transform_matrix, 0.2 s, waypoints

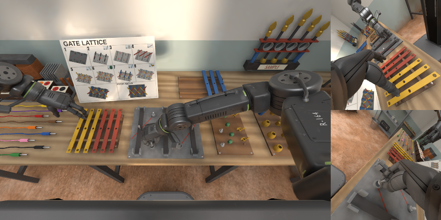R 344 58 50, -1 0 -100, 0 100 0, 1, tips 13 32 104, 20 46 105, 5 45 105, -8 34 53, -18 33 48. L 414 362 148, 0 0 -100, 0 100 0, 81, tips 13 11 103, 20 -89 104, 5 -90 105, -8 -33 56, -18 -33 50. Base. Head 0 55. Camera 126 2 597, 57 0 -82, 0 -100 0
right matrix: -1.000 0.002 -0.010 0.344 0.002 1.000 -0.004 0.058 0.010 -0.004 -1.000 0.050; gripper: 0.001; thumb: 0.013 0.032 0.104; index: 0.020 0.046 0.105; middle: 0.005 0.045 0.105; ring: -0.008 0.034 0.053; little: -0.018 0.033 0.048
left matrix: -1.000 0.000 0.001 0.414 0.000 1.000 0.000 0.362 -0.001 0.000 -1.000 0.148; gripper: 0.081; thumb: 0.013 0.011 0.103; index: 0.020 -0.089 0.104; middle: 0.005 -0.090 0.105; ring: -0.008 -0.033 0.056; little: -0.018 -0.033 0.050
base: 0.000 0.000 0.000
head: 0.000 0.959

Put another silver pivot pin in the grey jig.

right matrix: -1.000 0.002 -0.008 0.344 0.002 1.000 -0.004 0.059 0.008 -0.004 -1.000 0.046; gripper: 0.000; thumb: 0.013 0.035 0.103; index: 0.020 0.045 0.105; middle: 0.005 0.044 0.105
left matrix: -1.000 0.000 0.001 0.414 0.000 1.000 0.001 0.362 -0.001 0.001 -1.000 0.148; thumb: 0.013 0.010 0.103; ring: -0.008 -0.033 0.057
